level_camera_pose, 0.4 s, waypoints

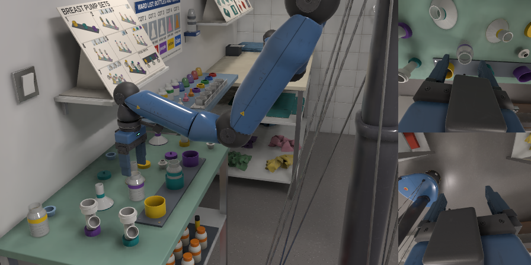R 318 529 1803, 0 100 0, 30 0 95, 94. L -210 552 1067, 0 100 0, 42 0 91, 70. Base. Camera 1485, -1 39 92, 100 2 0
R580632701500600500530500595094 L448638517500600500542500591070 B500500500

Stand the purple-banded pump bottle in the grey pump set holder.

R579632701 L448647517500600500542500591070
